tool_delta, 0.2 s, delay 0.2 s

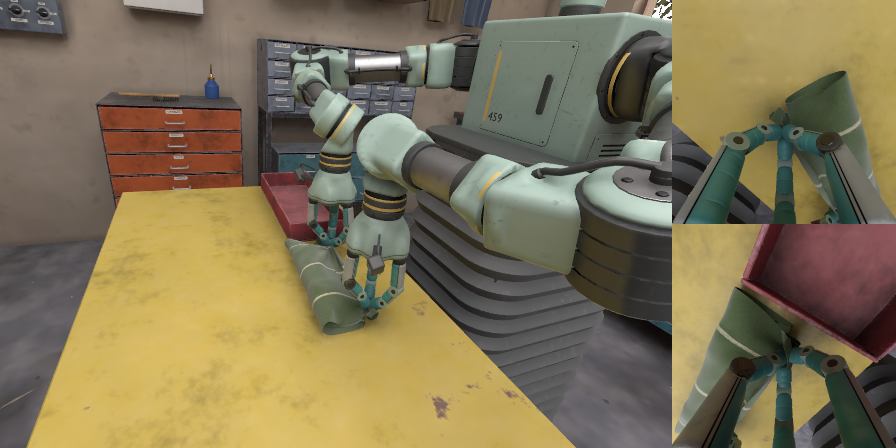R 13 343 658, 0 100 0, 93 0 36, 3, tips 0 -3 146, 9 7 146, -12 7 143. L 82 344 466, 0 100 0, -93 0 -35, 2, tips 0 6 146, 7 -6 146, -10 -4 144. Base. Camera 373, 4 42 91, 100 -8 0

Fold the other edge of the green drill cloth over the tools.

R500516503500500500498t500516491i481487487m512494493 L501485504500500500503t500484490i480513485m516508491 B500500500
